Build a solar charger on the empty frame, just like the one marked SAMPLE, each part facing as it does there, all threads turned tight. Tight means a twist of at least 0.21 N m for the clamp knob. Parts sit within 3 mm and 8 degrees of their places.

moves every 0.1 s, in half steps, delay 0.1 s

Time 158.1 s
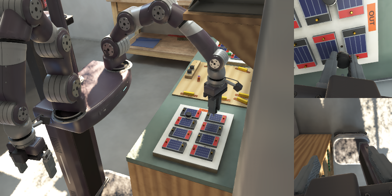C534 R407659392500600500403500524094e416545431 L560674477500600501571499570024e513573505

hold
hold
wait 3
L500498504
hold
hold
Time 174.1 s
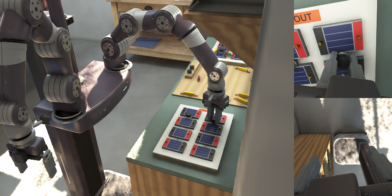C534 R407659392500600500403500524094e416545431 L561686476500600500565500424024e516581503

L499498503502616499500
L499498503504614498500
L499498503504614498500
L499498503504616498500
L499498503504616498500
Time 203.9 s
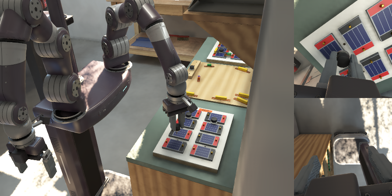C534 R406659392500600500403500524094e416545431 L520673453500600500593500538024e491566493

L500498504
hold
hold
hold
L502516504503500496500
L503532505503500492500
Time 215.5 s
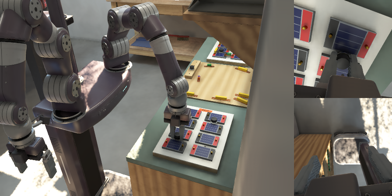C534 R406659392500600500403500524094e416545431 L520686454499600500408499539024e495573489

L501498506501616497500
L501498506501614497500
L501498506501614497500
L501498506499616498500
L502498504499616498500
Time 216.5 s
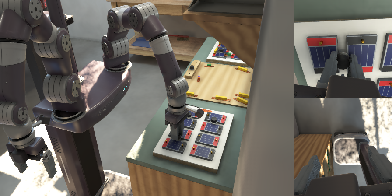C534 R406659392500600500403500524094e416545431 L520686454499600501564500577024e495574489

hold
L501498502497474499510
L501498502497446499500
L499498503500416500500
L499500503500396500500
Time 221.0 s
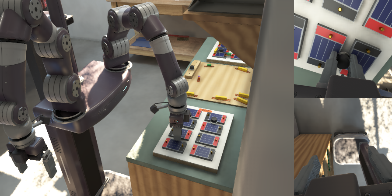C534 R407659392500600500403500524094e416545431 L520686454500600500479500402024e494573489

L497500504502614499500
L498500505502614499500
L498500505502616499500
L498500505501616497500
L498500505501616497500
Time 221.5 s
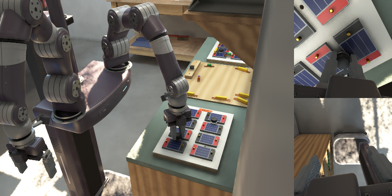C534 R406659392500600500403500524094e416545431 L520686454499600500402499478024e495574489

L498500505501616497500
L498500505501614497500
L499500507501614497500
L501500506501616497500
L501500506501616497500
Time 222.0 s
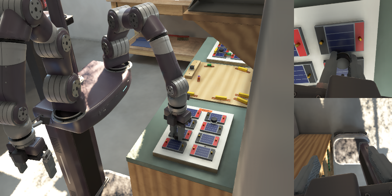C534 R406659392500600500403500524094e416545431 L520686454499600500432499573024e495574489

L500500504498616496500
L500500504499616498500
L500500504499614498500
L500500504499610498500
L502500504499594498500
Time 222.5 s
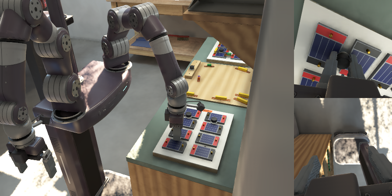C534 R406659392500600500403500524094e416545431 L520686454499600500528500596024e495574489

L502500504499572498500
L502500504499540498500
hold
L501500502500502500500
hold
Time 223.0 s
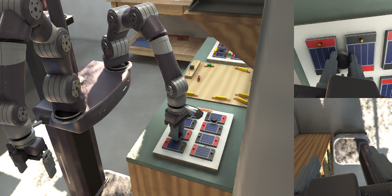C534 R406659392500600500403500524094e416545431 L520686454500600500566500575024e495574489

hold
L501500502500474500510
L501500502500446500500
L501500502500416500500
L499498503499396498500
L499498503499386498500
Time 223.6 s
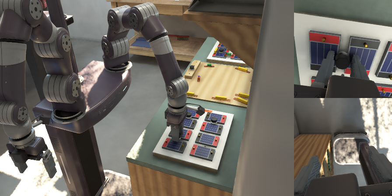C534 R406659392500600500403500524094e416545431 L520686454500600500537500593034e495574489

L499498503498386501500
L499498503498386501500
L499498503500384500500
L499498503500384500500
L501498502498386501500
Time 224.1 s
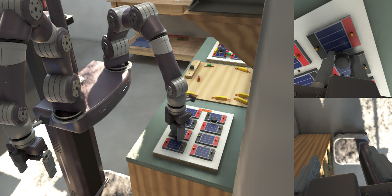C534 R406659392500600500403500524094e416545431 L520686454500600500439500579034e494574489

L501498502498386501500
L499498503498384501500
L499498503501384502500
L499498503501386502500
L501498502498386501500
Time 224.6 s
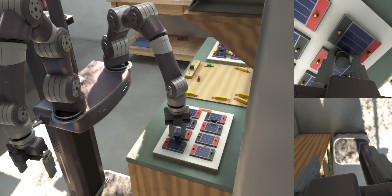C534 R406659392500600500403500524094e416545431 L520686454500600500401500487034e494573489

L499500503498384501500
L499500503498384501500
L499498503500386500500
L499498503500386500500
L501498502498384501500
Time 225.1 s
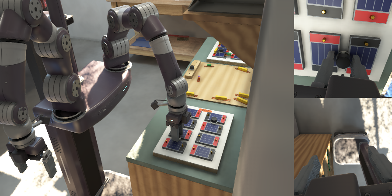C534 R406659392500600500403500524094e416545431 L520686454500600500460500408034e494574489

L501500502498384501500
L499498503498384501500
L499498503500386500500
L499498503500386500500
L500500500500386500500
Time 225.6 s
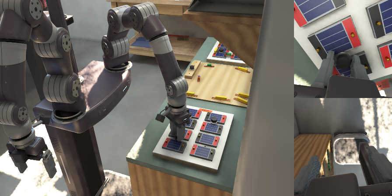C534 R406659392500600500403500524094e416545431 L520686454500600500551500414034e494573489

L499498503498384501500
L499498503498384501500
L499498503500388500500
L501500502500406500500
L501498502499434498478
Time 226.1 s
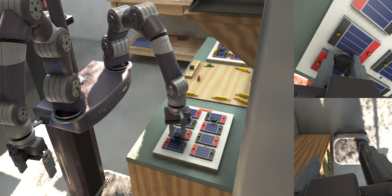C534 R406659392500600500403500524094e416545431 L520686454500600500600500500034e495574489

L499498503499486498500
L499498503500538500500
L499500503500580500500
L501500502500602500500
L499500503500612500500
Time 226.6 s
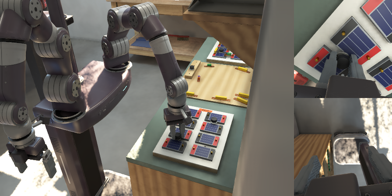C534 R406659392500600500403500524094e416545431 L520686454500600500600500508024e494573489

L498500501500614500500
L498500501500616500500
L498500501500616500500
L497500504501616497500
L497500504501614497500
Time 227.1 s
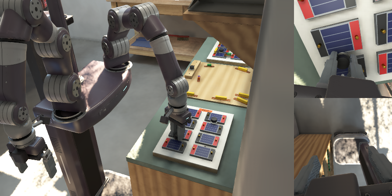C534 R407659392500600500403500524094e416545431 L520686454500600500559500419024e495574489

L497500504500616500500
L497500504500616500500
L497500504500616500500
L496500504502614499500
L496500504502614499500
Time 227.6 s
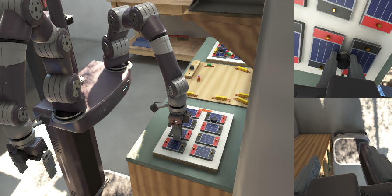C534 R407659392500600500403500524094e416545431 L520686454500600500460500408024e495574489

L496500506502616499500
L496500506502616499500
L498500505502614499500
L498500505502614499500
L499500507501616497500
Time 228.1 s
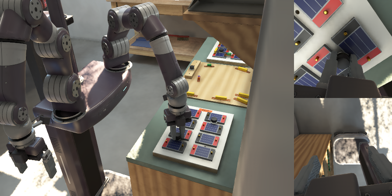C534 R406659392500600500403500524094e416545431 L520686454499600499401499488024e495574489

L499500507501616497500
L499500507501616497500
L501500506501614497500
L501500506500614496500
L501500506500616496500
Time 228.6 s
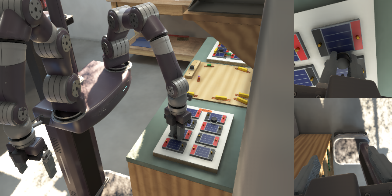C534 R406659392500600500403500524094e416545431 L520686454499600500439499580024e495574489

L500500504498616496500
L502500504499616498500
L502500504499612498500
L502500504499594498500
L502500504499570498500
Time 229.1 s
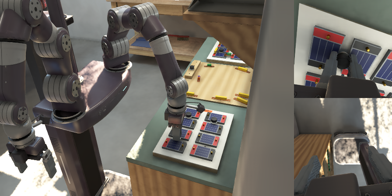C534 R406659392500600500403500524094e416545431 L520686454500600500537500593024e495574489

L502500504499540498500
hold
hold
hold
L501500502500496500510
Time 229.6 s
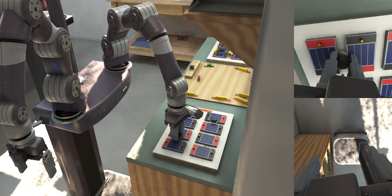C534 R406659392500600500403500524094e416545431 L520686454500600500566500575024e495574489

L501500502500474500500
L501500502500446500500
L499498503500418500500
L499498503500396500500
L499498503500386500500
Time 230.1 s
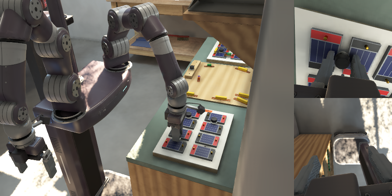C534 R406659392500600500403500524094e416545431 L520686454500600500527500596034e495574489

L501498502500386500500
L501498502500386500500
L499498503500384500500
L499498503500384500500
L499498503498384501500
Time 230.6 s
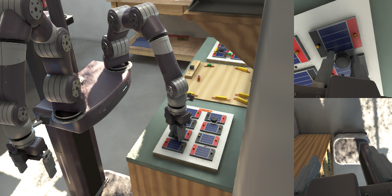C534 R406659392500600500403500524094e416545431 L520686454500600500431500572034e495574489

L499500503498386501500
L499500503500386500500
L499498503500384500500
L501498502500384500500
L499498503498384501500
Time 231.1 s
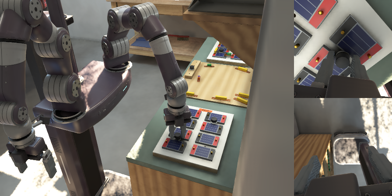C534 R406659392500600500403500524094e416545431 L520686454500600500403500477034e494574489

L499498503498386501500
L499498503498386501500
L501498502500384500500
L501498502500384500500
L499500503498384501500
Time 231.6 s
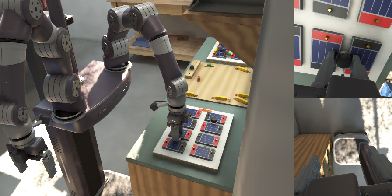C534 R406659392500600500403500524094e416545431 L520686454500600500471501404034e494574489

L499500503498386501500
L499498503498386501500
L501498502498384501500
L499498503498384501500
L499498503500384500500
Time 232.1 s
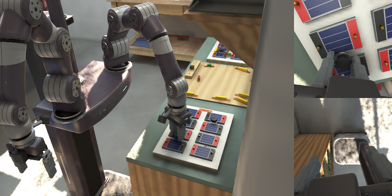C534 R406659392500600500403500524094e416545431 L520686454500600500560500420034e495574489

L499498503500386500500
L500500500500386500500
L500500500498388501500
L499498503498406501500
L499498503500432500478
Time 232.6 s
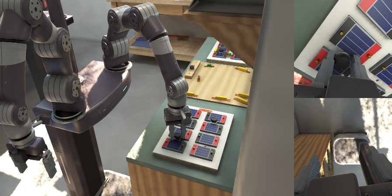C534 R406659392500600500403500524094e416545431 L520686454500600500598500519034e495574489

L499498503500486500500
L499498503499538498500
L499498503499580498500
L499498503500604500500
L499498503502614499500
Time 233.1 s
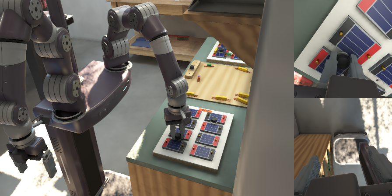C534 R407659392500600500403500524094e416545431 L520686454500600500600500500024e495574489

L499498503501614497500
L499498503499614498500
L499498503499616498500
L497498504499616498500
L497498504499616498500
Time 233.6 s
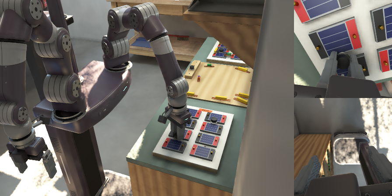C534 R407659392500600500403500524094e416545431 L520686454500600500550500414024e495574489

L497500504499616498500
L497500504500614500500
L497500504500614500500
L497500504500616500500
L497500504502616499500
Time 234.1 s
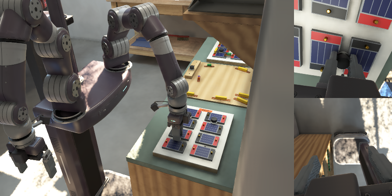C534 R406659392500600500403500524094e416545431 L520686454500600500451500413024e495574489

L498500505502616499500
L498500505501614497500
L498500505501614497500
L498500505501616497500
L498500505501616497500
